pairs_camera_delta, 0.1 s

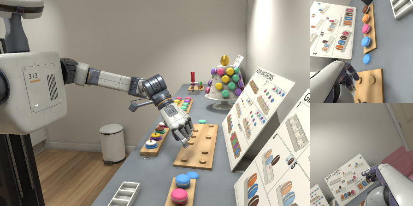R -303 -27 316, 80 12 59, 59 9 -80, 96, tips 15 -12 123, 21 106 124, 4 106 125, -13 107 122, -28 104 102. L 92 139 755, 39 86 32, -29 -21 93, 31, tips 16 -15 108, 16 -78 108, 7 -43 74, -10 -40 66, -22 -39 60. Base. Camera 377, -7 -97 -24

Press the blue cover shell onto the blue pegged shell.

R: position x=+0 y=+0 z=+0 rotation rx=+0.0 ry=+0.0 rz=+0.0 | L: position x=+11 y=+19 z=-53 rotation rx=+0.1 ry=-3.7 rz=-1.8 grip=-1 thumb thumb_x=+0 thumb_y=+0 thumb_z=+0 index index_x=+0 index_y=+0 index_z=+0 middle middle_x=+0 middle_y=+0 middle_z=+0 ring ring_x=+0 ring_y=+0 ring_z=+0 little little_x=+1 little_y=-1 little_z=-1
